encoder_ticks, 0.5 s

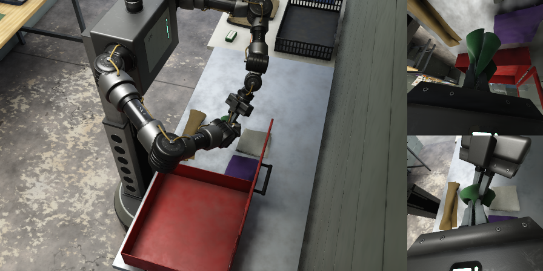R joints 80 39 -105 105 -34 21 -129, 443 -79 227, -23 73 -64, 96 29 0, 4. L joints 85 14 -112 94 -35 18 55, 438 -43 197, -30 -57 -77, 88 -47 0, 6. Torso joints 938. Base. Camera 798 -1168 1545, -25 59 -77, 93 36 -3
2955,2488,856,3240,1664,2286,580,4,3012,2206,769,3114,1653,2251,2671,6,938,0,0,2048

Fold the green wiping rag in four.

2959,2486,856,3239,1659,2286,581,19,3012,2206,769,3116,1652,2250,2670,3,938,0,0,2048
